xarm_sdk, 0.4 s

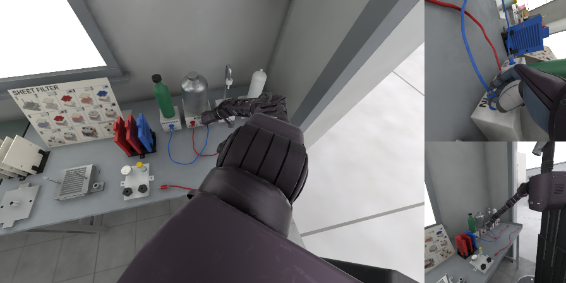R 374 -517 870, 33 -31 -89, 68 73 0, 9, tips 12 27 104, 22 48 106, 3 50 105, -8 36 47, -19 35 42. Base. Head -61 59. Camera 84 -64 1561, 26 -45 -85, -87 -49 0
arm.set_servo_cartesian([373.7, -516.6, 870.5, -179.8, 27.1, 137.0])
arm.set_gripper_position(95)
arm.move_thumb(11.6, 27.3, 103.8)
arm.move_index(21.6, 47.6, 105.7)
arm.move_middle(3.3, 50.2, 105.4)
arm.move_ring(-8.2, 35.9, 46.7)
arm.move_little(-18.8, 35.5, 42.5)
base.move(0.0, 0.0, 0.0)
head.move(-60.5, 58.5)

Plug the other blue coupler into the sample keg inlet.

arm.set_servo_cartesian([373.2, -514.7, 869.7, -179.9, 27.0, 137.1])
arm.set_gripper_position(4)
arm.move_thumb(14.4, 42.8, 99.0)
arm.move_index(18.3, 38.7, 103.0)
arm.move_middle(4.8, 40.8, 101.8)
arm.move_ring(-8.2, 36.0, 46.6)
arm.move_little(-18.2, 35.0, 43.4)
base.move(-0.1, 0.3, 0.0)
